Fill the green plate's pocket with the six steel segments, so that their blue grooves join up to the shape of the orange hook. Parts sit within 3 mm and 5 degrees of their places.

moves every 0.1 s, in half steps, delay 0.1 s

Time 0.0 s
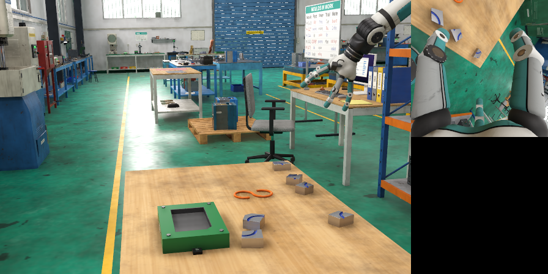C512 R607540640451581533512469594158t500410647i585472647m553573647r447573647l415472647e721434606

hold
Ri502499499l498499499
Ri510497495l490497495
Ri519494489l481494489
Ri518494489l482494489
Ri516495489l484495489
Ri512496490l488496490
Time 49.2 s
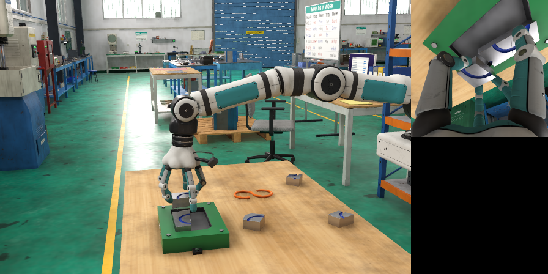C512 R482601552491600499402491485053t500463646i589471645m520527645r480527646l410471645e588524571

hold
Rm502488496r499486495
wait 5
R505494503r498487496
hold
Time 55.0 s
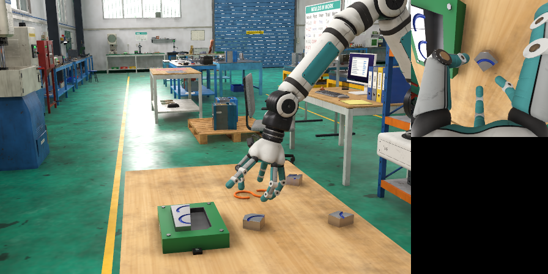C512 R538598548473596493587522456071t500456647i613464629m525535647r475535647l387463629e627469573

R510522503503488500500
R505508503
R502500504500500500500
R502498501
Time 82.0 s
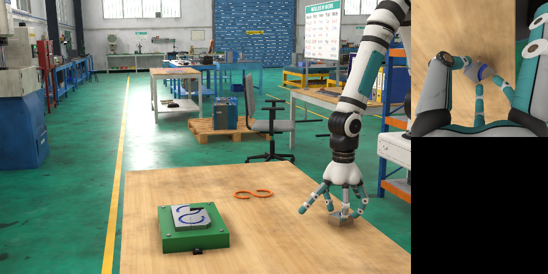C512 R596614548500600500549500413059t500462647i613463629m522530647r478530646l388464630e641463570

hold
R502500501
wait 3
Rt500504500m497497500r502498500
Rt500507500m495494500r504495500
Rt500510500m494492500r506492500
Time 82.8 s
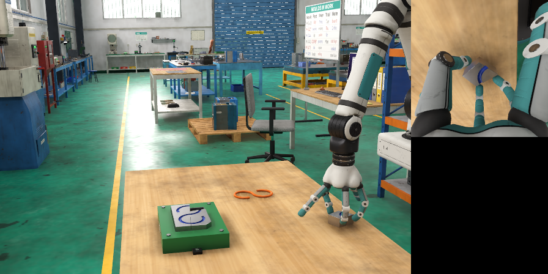C512 R596615548500600500549500413057t500464647i613463629m521529647r478530646l387464629e640463570

Rt500505500m497495500r506491500
Rt500506500m500499500r503496500
Rt500504498i499500501m497496498r501498499l501500501
Rt500511495i496501504m494491496r504493496l505501504
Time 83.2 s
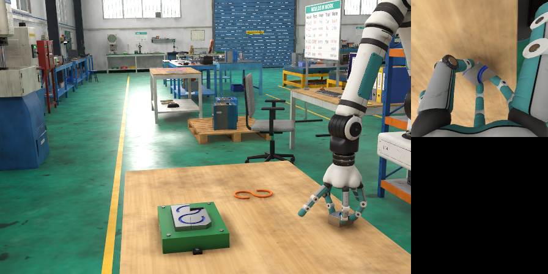C512 R596615548500600500549500413045t500470647i613463629m518525647r483525647l387464629e640463570

Rt500517491i494502505m490486493r507488493l506502505
Rt500517492i494502505m491486493r508487493l506502505
Rt500518492i494502505m492485493r508486494l506502505
Ri494502505r506487494l506502505
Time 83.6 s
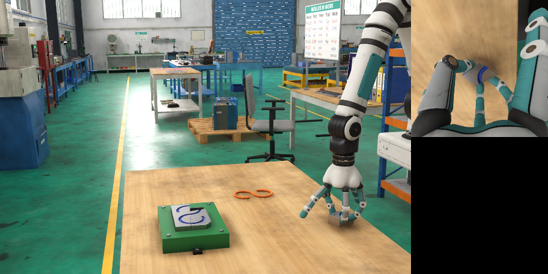C512 R596615548500600500549500413041t500472646i607465634m515524646r484525646l393465634e640463570

Ri494502505m494485494l506502505
Ri494502504r505487494l506502504
Ri494502504m495485493l506502504
R502496504r504486494l507502504
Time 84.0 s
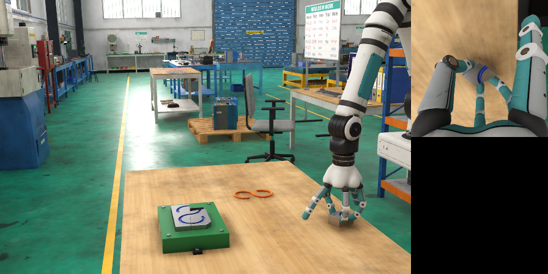C512 R596615548500600500549500413041t500472646i599468640m515524646r485524646l401468640e640463570

R500482503i495502503l507502504
R495466504499502502500
R478450504498514503500t500518491i496501502m496485494l505502503
R458440507495526507500i496501502m497485494l504501502
